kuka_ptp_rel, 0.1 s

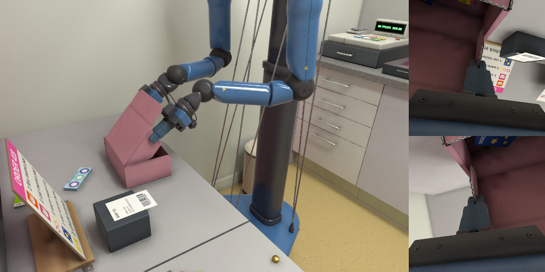R joints -26 -13 109 -32 -46 43, 513 -103 154, 84 -2 -53, 6 100 5, 2. L joints -25 -14 109 -32 -46 43, 513 107 153, 85 3 -53, -7 100 -6, 2. Torso joints 775. Base. Camera 814 923 608, -46 -76 -46, -86 51 0

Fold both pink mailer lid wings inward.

R: PTP_REL {A1 -0.95, A2 -1.11, A3 -2.54, A4 -9.16, A5 4.03, A6 9.01}
R: GRIP(0.0)
L: PTP_REL {A1 -0.99, A2 -1.11, A3 -2.69, A4 -9.64, A5 4.24, A6 9.54}
L: GRIP(0.0)
